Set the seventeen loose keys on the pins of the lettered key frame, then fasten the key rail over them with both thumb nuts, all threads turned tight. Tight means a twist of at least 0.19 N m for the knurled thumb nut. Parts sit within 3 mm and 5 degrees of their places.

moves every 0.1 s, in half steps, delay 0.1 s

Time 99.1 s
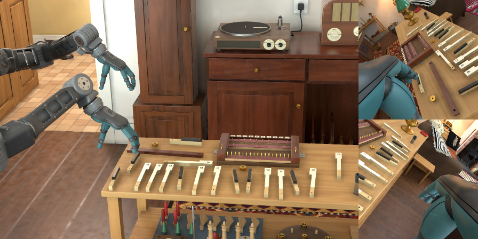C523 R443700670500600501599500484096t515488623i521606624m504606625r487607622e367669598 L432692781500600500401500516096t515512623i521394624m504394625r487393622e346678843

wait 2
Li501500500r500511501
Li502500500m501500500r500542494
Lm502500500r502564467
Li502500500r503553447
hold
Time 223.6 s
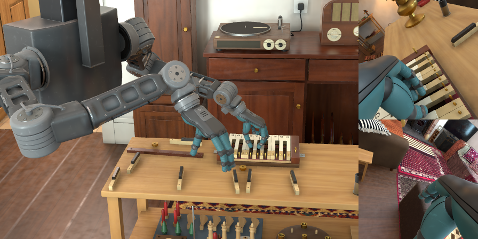C523 R513671585500600501577500436096t515488623i521606624m504606625r487607622e412639562 L560743753502600494401503513016t514469624i524438625m506438625r490459562e455676799

L498462493t500501500i500499500m500499500
L492452467r500500501
L487458434502500501500t501501500m500499500r500500502
L481472408504502501500i500499500r500500503e523522485
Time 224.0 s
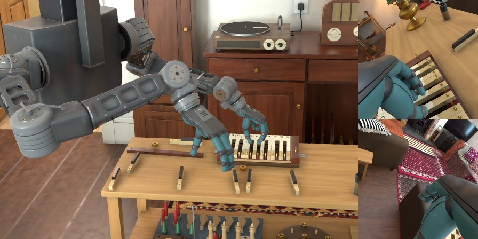C523 R513671585500600501577500436096t515488623i521606624m504606625r487607622e412639562 L559737751502600494401503513017t514469624i524437625m506437625r490459563e455675799

L480488397e532530480
L478496397504502501500
L477500394503502503500
L477500394503502503500
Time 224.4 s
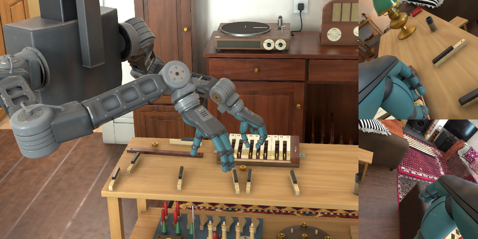C523 R513671585500600501577500436096t515488623i521606624m504606625r487607622e412639562 L555733731501600497401502514018t515470624i524436625m506437625r490459566e460681795

L478506397504502501500
L481522408
L483538423e525536455
L488544451
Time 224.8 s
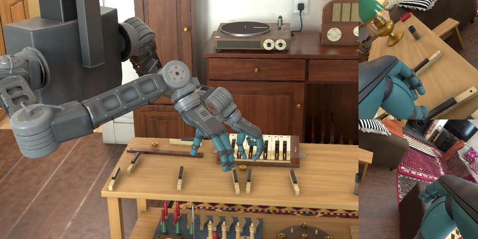C523 R513671585500600501577500436096t515488623i521606624m504606625r487607622e412639562 L550735710500600500401500516018t515470624i524436625m506437625r490459566e468690785

L495538480
L499524498
hold
hold
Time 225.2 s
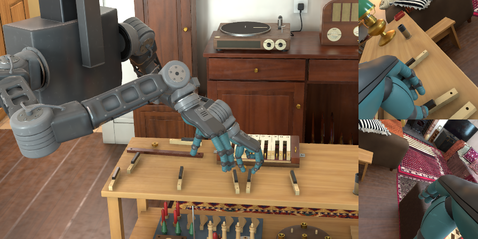C523 R513671585500600501577500436096t515488623i521606624m504606625r487607622e412639562 L549743703500600500401500516018t515470624i524436625m506437625r490459566e469694781

hold
L502514499502500501500
L503528497
L502534494
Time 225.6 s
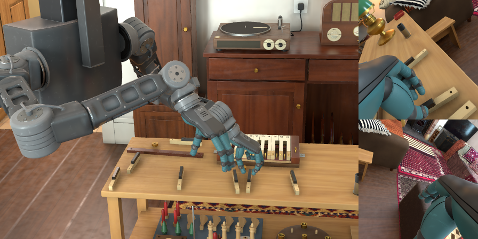C523 R513671585500600501577500436096t515488623i521606624m504606625r487607622e412639562 L549746703500600500401500516018t515470624i524436625m506437625r490459566e469695780

L501530498t500495500i500504500m500504500
L500520500
L499512502t500495500i500504500m500504500
L500504500t500496500i500504500m500504500
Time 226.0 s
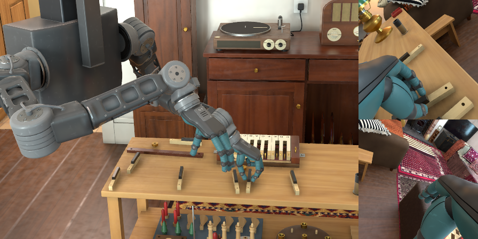C523 R513671585500600501577500436096t515488623i521606624m504606625r487607622e412639562 L549750703500600500401500516011t515466624i524439625m506440625r490459566e469695779

Lt500496500i500504500m500504500
Lt500501500i500505500m500499500
Lt500496498i499501499m500501499
Lt501491497i499502499m500503498r500500498
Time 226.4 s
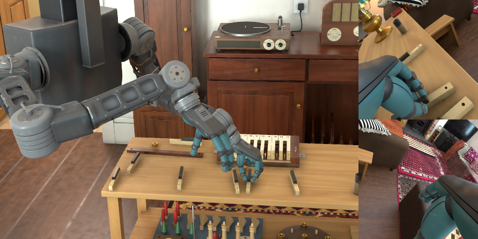C523 R513671585500600501577500436096t515488623i521606624m504606625r487607622e412639562 L549750703500600500401500516009t515466625i524442626m506441625r490459566e469696779

Lt501486496i499503498m500505498r500500497
L500496500t501488496
L500480500i499505498m500506498r500500497
L499460502t501490497i499506498r500500497
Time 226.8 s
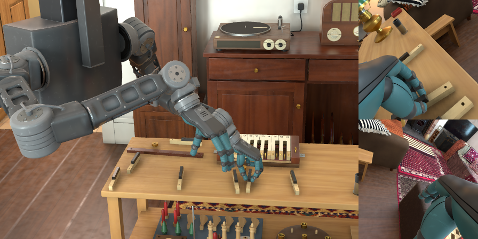C523 R513671585500600501577500436096t515488623i521606624m504606625r487607622e412639562 L549750703500600500401500516007t515463624i524441625m506441625r490459563e469696779

L499434512
L496420530r500500497e505470535
L489430557502502499500
L484452583
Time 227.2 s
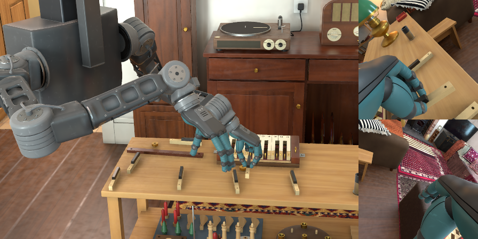C523 R513670585500600501577500436096t515488623i521606624m504606625r487607622e412639562 L549736707500600500401500516007t515464624i524442625m506442625r490459560e469692783

L479476600504502499500r500499497
L478492604
L480500606504502499500
L480502606r500499499e404466518
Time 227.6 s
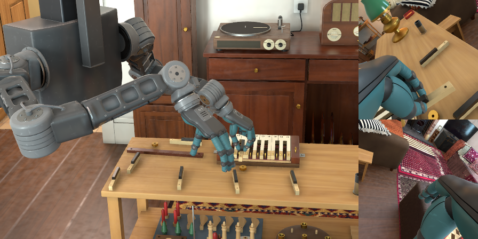C523 R513671585500600501577500436096t515488623i521606624m504606625r487607622e412639562 L544732727501600503401501517007t515464624i524442625m506442625r490458556e458681795

L480500604503502497500e393490490
L479502600503502497500e396504472
L482504588e418508467
L489508572502500499500e441514465
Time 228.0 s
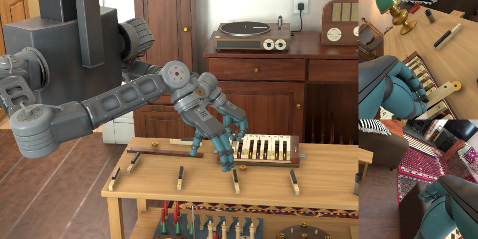C523 R513671585500600501577500436096t515488623i521606624m504606625r487607622e412639562 L540732749503600505402502519007t515464624i524442625m506442625r490457556e438677795

L495518540e463528461
L498526514502500501500e479534461
L500520500e491526473
L500508500
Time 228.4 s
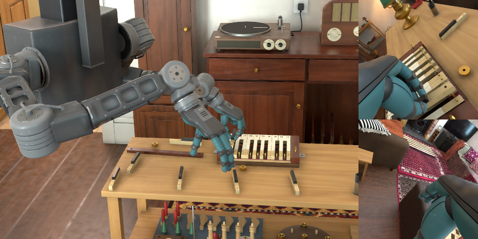C523 R513670585500600501577500436096t515488623i521606624m504606625r487607622e412639562 L539736756503600505402502519007t515464624i524442625m506442625r490457556e429681788

hold
hold
L498502499502496499500
L498506501505494497500
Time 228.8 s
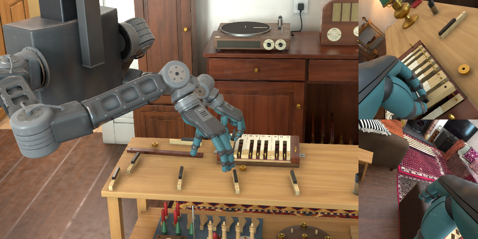C523 R513671585500600501577500436096t515488623i521606624m504606625r487607622e412639562 L539736757503600506402502519007t515464624i524442625m506442625r490457556e428682786

L498508499503494497500
L500508500
hold
L500504500
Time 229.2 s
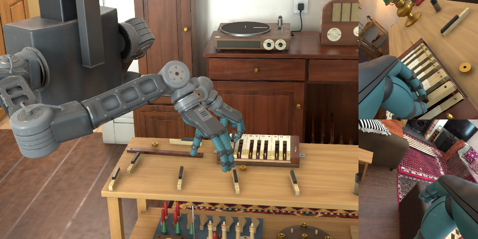C523 R513671585500600501577500436096t515488623i521606624m504606625r487607622e412639562 L539738757504600508401503516007t515464624i524442625m506442625r490457556e427684784

L500506500
L500508500
L500510500
L501512498
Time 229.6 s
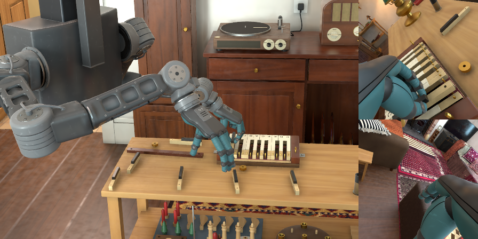C523 R513671585500600501577500436096t515488623i521606624m504606625r487607622e412639562 L539739757504600508401503516007t515464624i524442625m506442625r490457556e427684784

hold
hold
hold
L500504500
L500508500
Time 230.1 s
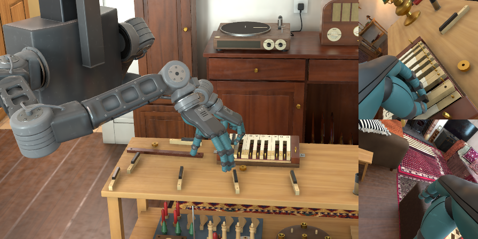C523 R513671585500600501577500436096t515488623i521606624m504606625r487607622e412639562 L539740756504600508401503516007t515464624i524442625m506442625r490457556e427685783

L499512502i499504499m499506497r500499500
L499514502498502499500
L500512500
L500508500t501492498i500503499m500505498
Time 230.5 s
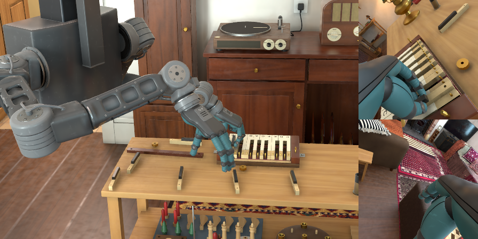C523 R513671585500600501577500436096t515488623i521606624m504606625r487607622e412639562 L539742757504600507401503516007t515464624i523441625m506442625r490457556e427685783

Lt500497499i500501499m500501499
Lt500501500i500499500m500499500
Lt500503500i500497500m500497500
Lt500504500i500497500m500497500
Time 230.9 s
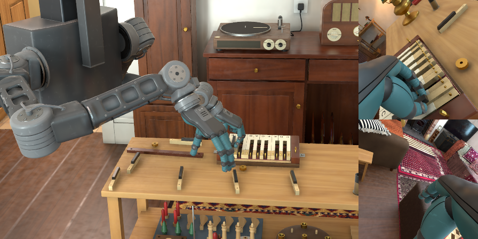C523 R513671585500600501577500436096t515488623i521606624m504606625r487607622e412639562 L539743756505600507401503517008t515464624i524441625m506441625r490457556e427685783

Lt500503500
Li500499500
Lt500503501
Lt501504501
hold
Lt501505501
hold
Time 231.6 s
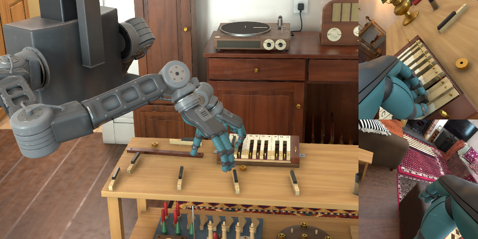C523 R513671585500600501577500436096t515488623i521606624m504606625r487607622e412639562 L539743756505600507401503517013t515466624i524438625m506438625r490457556e427685783

hold
L498490501497498503500t500505501
L497474505492498506500t500500501i500504500m500504500r500503510
L502462517490498508500t500496499i500501499m500502499
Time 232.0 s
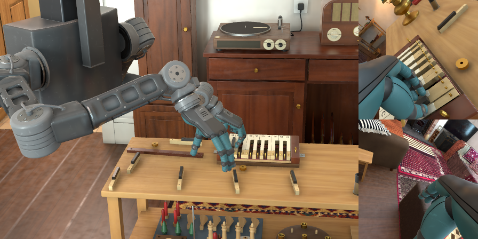C523 R513671585500600501577500436096t515488623i521606624m504606625r487607622e412639562 L539742757504600506401503516016t516469624i524438625m506438625r490457556e427685783

L506462533490500508500t500490497i499503499m500504498r500502506e507484519
L507476543t500498499i500501500m500501500r500500503e499498502
L504498547t500496499i500502500m500502500r499500500
L501514533t500494499i500504500m500503500r500500497
